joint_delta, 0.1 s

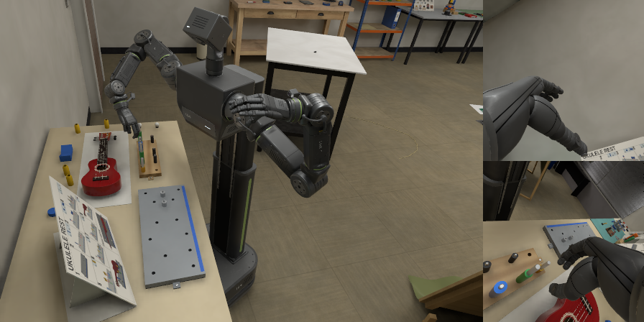R joints 59 110 -87 136 119 -50 -82, 240 -310 1011, 1 0 -100, 5 100 0, 32, tips 13 17 104, 20 61 105, 6 62 105, -9 34 55, -18 33 50. L joints -1 63 74 120 115 -74 19, 311 381 1432, 56 -64 -53, -66 4 -75, 81, tips 13 10 103, 18 -89 104, 3 -90 105, -11 -90 102, -24 -88 86. Torso joints 819. Base. Camera 900 891 1844, -62 -52 -58, -69 72 9

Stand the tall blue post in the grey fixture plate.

R492574439490532482364499t500501500i500500500m500500500r500500500l501500499 L500501500500500500500500
